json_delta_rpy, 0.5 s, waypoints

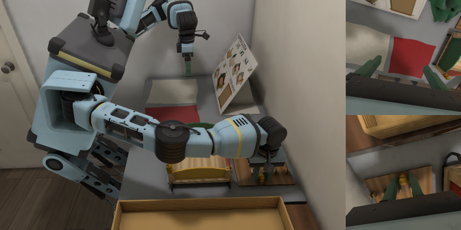R 666 -334 794, -1 0 -100, -100 1 1, 31. L 437 130 1010, -1 1 -100, -1 -100 -1, 110. Base. Camera 408 -961 1527, -4 81 -58, 100 0 -7

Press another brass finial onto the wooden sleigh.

{"right": {"position": {"x": 0.2, "y": -0.1, "z": -6.4}, "rotation": {"roll": 0.0, "pitch": -0.1, "yaw": 0.0}, "grip": 0.00}}
